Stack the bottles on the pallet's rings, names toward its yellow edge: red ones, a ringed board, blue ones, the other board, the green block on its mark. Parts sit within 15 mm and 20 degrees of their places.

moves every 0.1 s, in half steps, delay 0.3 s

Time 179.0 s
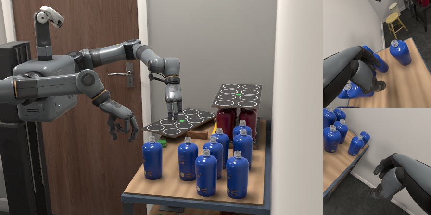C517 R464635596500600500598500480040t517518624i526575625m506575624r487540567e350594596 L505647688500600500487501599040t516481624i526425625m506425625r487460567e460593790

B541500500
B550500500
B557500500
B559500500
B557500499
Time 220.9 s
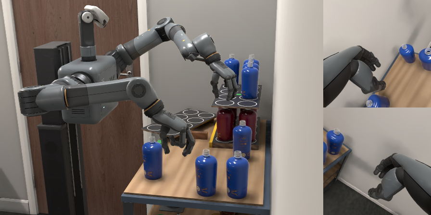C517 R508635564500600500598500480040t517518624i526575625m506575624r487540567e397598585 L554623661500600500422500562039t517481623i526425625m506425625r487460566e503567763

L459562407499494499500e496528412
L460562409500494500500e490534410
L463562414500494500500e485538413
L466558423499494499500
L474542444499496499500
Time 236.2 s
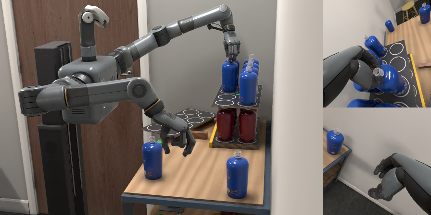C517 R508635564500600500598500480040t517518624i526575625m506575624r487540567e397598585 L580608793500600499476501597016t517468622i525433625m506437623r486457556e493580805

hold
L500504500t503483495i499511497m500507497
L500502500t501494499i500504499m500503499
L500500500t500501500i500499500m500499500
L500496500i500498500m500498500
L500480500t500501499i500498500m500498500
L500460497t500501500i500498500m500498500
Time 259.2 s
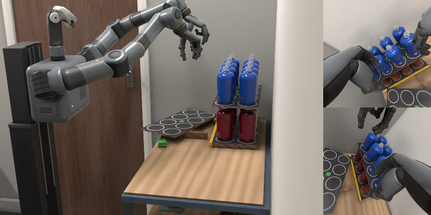C517 R529598752500600500584500554041t517518624i526575625m506575625r487540567e454589678 L540585791500600500402501520040t517481623i526425625m506425625r487460567e438573825

hold
hold
hold
R494502483 L510502493503502494500t500496501i499505500m500505500
R485502463500502500500 L521504484505506486500
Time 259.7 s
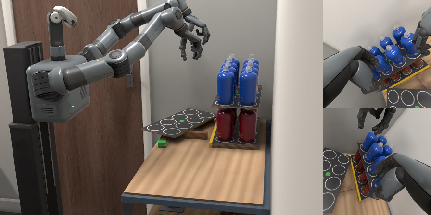C517 R529598752500600500584500554041t517518624i526575625m506575625r487540567e454589678 L540585791500600500402500520040t517481623i526425625m506425625r487460567e438573825

R475502431500504500500 L542508468509510473500t500495500m500505500
R467506404500504500500 L563512455514514460500t500495499i500503499m500502499
R462508387501504501500 L574516444518520447500t500498500i500501500m500501500
R457508383500506503500 L578520437517524439500
R456510382499506501500e484540396 L567518437516530438500
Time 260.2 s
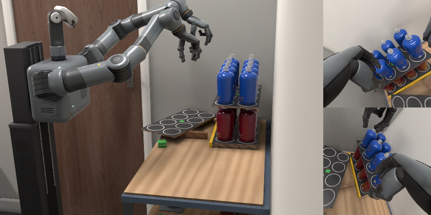C517 R525598742501600500585499552041t517518624i526575625m506575625r487540567e457596662 L548586787516599505404514525030t517477624i526430625m506430625r487460567e440574825

R456510385499504501500e476534399 L547516440516532440500e507526507
R456512385497504503500 L523514447515534447500
R457512383499506501500 L504514453513534455500
R457514386500506503500 L492512465514530463500
R459514393500504503500 L487512470514528469500
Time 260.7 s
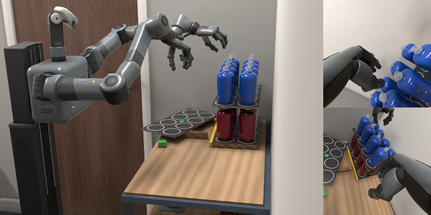C517 R513601710501600501588499548041t517518624i526575625m506575625r487540567e451608633 L567590770566575508433554551028t517476624i526431625m506431625r487460567e443580826

R463514403499504501500 L484512479514524472500
R468514410499504501500 L479516488517522474500
R469514414499504501500 L476516493518520476500
R466516414499504501500 L472518498521520476500
R468518413499504501500e434516447 L466522503524520473500
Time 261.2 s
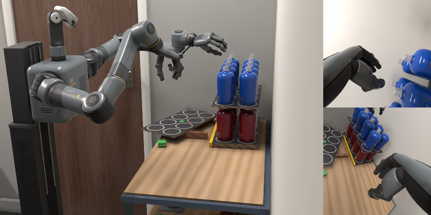C517 R502605681501600500590499543041t517518624i526575625m506575625r487540567e437617613 L564592761587549496468561572028t517476624i526431625m506431625r487460567e442595831

R473516430e437496450 L451534511535524467500e472604512
R482510452499502501500e453492465 L437548522546526461500e455608512
R490504476e477498483 L433564538553524462500e441588512
R497502494 L431572548557522467500
L433582552560520469500
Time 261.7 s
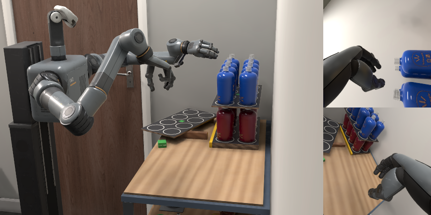C517 R494610659501600500591499540041t517518624i526575625m506575625r487540567e421620601 L554599761596526487500543590028t517476624i526431625m506431625r487460567e435621835

L434586553562520474500
L437588556563518478500
L441588557561514481500
L443588559558514484500
L442590560556514488500
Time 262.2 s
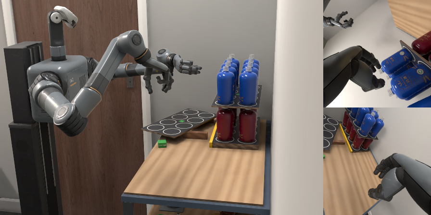C517 R493610657500600500592500540041t517518624i526575625m506575625r487540567e420620600 L535620775597507477523485596028t517476624i526431625m506431625r487460567e414631839

L442588560555514489500
L440586559554516494500
L439584558552516495500
L439582558551516496500
L433580558548518496500
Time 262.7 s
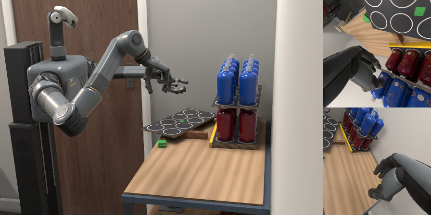C517 R493610657500600500592500540041t517518624i526575625m506575625r487540567e420620600 L519644792595507469528435570028t517476624i526431625m506431625r487460567e396630841

L432578556545518499500
L429576553542520502500
L426574551541520504500
L429570548541518504500e449504481
L436568543541518504500e451530472
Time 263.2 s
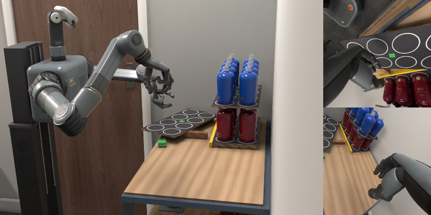C517 R493610657500600500592500540041t517518624i526575625m506575625r487540567e420620600 L501667808589521460534410528028t517476624i526431625m506431625r487460567e379627839

L457562530535516501500e469528478
L482554519530512498500e489510492
L506540506518506498500
L521522495507502498500
L520508494503500500500
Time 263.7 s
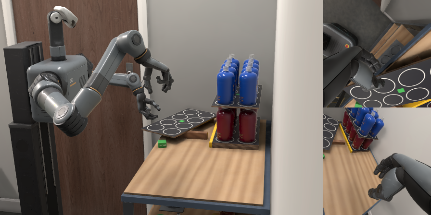C517 R493610657500600500592500540041t517518624i526575625m506575625r487540567e420620600 L485686819582538457536408488028t517476624i526431625m506431625r487460567e369631834

hold
hold
L499500499
hold
L510500496
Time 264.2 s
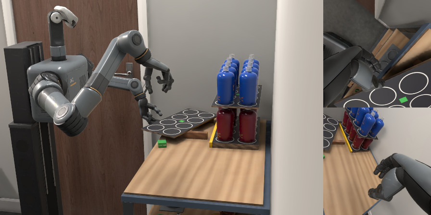C517 R493610657500600500592500540041t517518624i526575625m506575625r487540567e420620600 L488691819581540458535408481028t517476624i526431625m506431625r487460567e372632835

L521500490
L528500485
L534500483t500497500i500503500m500502500
L535498481t500497499
L535500481t501486497i499507498m500506498r500500498
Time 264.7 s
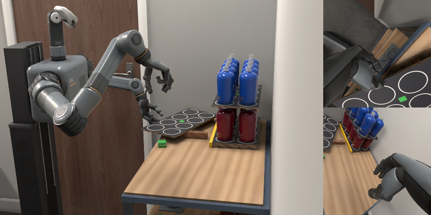C517 R493610657500600500592500540041t517518624i526575625m506575625r487540567e420620600 L491691817581540458535408481028t517476624i526431625m506431625r487460567e376632836

L532500484t500497500i500502500m500503500r500501500
L527500487501498499500t501493498i500505499m500504499r500500499
L515500490t500504501i500499501m500499501r500500501
Lm500500501
hold
